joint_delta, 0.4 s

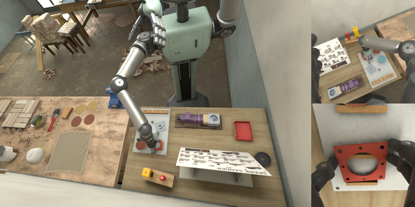R joints 93 33 -122 70 -63 13 -45, 611 -308 18, -2 0 -100, -100 10 2, 72, tips 0 -47 145, 23 43 147, 0 43 147, -23 83 143. L joints 163 -1 -82 80 -78 25 -120, 388 -188 707, 69 -38 -61, -58 -80 -15, 126, tips 0 76 145, 23 -74 147, 0 -74 147, -23 -74 147. Torso joints 794. Base. Camera 901 -93 1087, -50 -15 -85, 5 98 -21

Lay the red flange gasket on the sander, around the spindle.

R503501501503497500501485t500506500i500496500m500495500r500500500 B500500500
